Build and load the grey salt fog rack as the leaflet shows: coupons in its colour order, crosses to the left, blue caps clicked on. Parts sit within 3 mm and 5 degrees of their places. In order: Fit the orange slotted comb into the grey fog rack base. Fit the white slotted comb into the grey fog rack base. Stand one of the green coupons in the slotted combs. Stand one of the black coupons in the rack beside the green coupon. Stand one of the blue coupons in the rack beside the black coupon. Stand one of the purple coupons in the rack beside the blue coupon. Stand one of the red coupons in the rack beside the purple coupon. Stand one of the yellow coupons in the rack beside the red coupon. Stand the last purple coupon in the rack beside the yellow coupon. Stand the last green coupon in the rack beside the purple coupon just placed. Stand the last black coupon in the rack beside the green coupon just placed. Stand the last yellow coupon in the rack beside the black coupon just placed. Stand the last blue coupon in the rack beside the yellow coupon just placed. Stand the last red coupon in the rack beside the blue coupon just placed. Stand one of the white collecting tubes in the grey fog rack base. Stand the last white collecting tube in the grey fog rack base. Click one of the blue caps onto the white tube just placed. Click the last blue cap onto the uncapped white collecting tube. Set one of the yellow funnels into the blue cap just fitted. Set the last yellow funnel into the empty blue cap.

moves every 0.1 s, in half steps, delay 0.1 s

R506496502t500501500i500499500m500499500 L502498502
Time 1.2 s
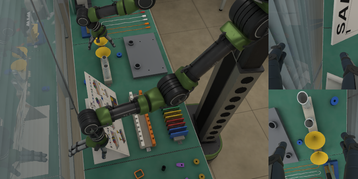C556 R449772513500600500400500493126t500425646i512574647m488574647e513686515 L449761341456588480589545503126t500575645i512426647m488426647e538699384

R504496502496496500500t500509500i500491500m500491500 L504492502502498502500
R504496502490492498500t500512500i500488500m500488500 L506482502504498506500
R502494502482482498500t500511499i500489499m500489499 L508472502506496512500
R502492502474474498500t500510499i500490499m500490499 L510462504508496516500
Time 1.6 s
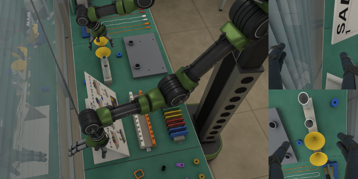C556 R449772513501600497401501490111t500435646i512563647m488563647e512685515 L449760341455587481588547504126t500575645i512426647m488426647e538700384

R502490504468468500500t500511500i500489500m500489500e456432519 L512456506508498520500
R504486502462460501500t500512500i500488500m500488500e468446524 L518442506504510520500
R510480502454452503500t500512500i500488500m500488500e474454528 L524428506498522522500
R514478500452446505500t500512500i500488500m500488500e484472528 L528422506490534520500
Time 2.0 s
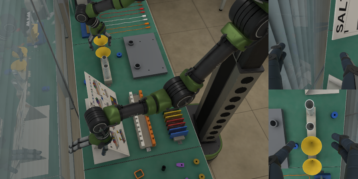C556 R448771513504597477405497470084t500449645i512550647m488550647e507676519 L450751342445582485583556504126t500575645i512426647m488426647e545704385

R516474498450444507500t500512500i500488500m500488500 L532424510486540516500
R520476494452442509500t500512500i500488500m500488500 L536430513482544512500
R522476490454440509500t500512500i500488500m500488500 L542436513480546510500
R520480488464448509500t500503500i500497500m500497500 L548444517480548508500
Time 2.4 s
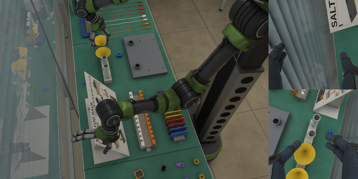C556 R450767512512587452420480443055t500463646i512536647m488536647e505673523 L456738344435576493575563480126t500575645i512426647m488426647e553710387

R516486490478466506500t500513497i500490498m500490498 L552450517480546504500
Rt500502500i500499500m500499500 L540466515486532502500
Rt500513497i500490498m500490498 L524482508
R508496500t500498501i500500501m500500501
